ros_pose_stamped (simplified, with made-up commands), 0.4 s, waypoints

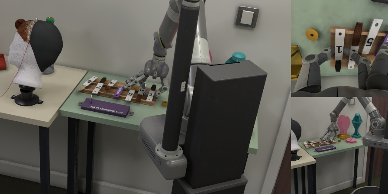R 583 -87 31, 5 8 -100, 55 83 9, 23, tips 0 -26 176, 30 123 158, 0 21 179, -30 123 158. Base. Camera -1078 771 1059, 78 -39 -49, -40 -91 9
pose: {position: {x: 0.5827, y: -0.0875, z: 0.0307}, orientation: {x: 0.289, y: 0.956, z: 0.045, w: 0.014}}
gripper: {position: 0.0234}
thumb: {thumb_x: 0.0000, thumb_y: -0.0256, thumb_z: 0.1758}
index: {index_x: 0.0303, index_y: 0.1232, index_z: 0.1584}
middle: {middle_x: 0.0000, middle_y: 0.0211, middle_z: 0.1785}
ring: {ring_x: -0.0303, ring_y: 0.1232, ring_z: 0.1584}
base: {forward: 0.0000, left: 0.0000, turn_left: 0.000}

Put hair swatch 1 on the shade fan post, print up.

pose: {position: {x: 0.5828, y: -0.0869, z: 0.0423}, orientation: {x: 0.291, y: 0.956, z: 0.045, w: 0.014}}
gripper: {position: 0.0058}
thumb: {thumb_x: 0.0000, thumb_y: -0.0177, thumb_z: 0.1737}
index: {index_x: 0.0303, index_y: 0.1115, index_z: 0.1673}
middle: {middle_x: 0.0000, middle_y: 0.0097, middle_z: 0.1743}
ring: {ring_x: -0.0303, ring_y: 0.1115, ring_z: 0.1673}
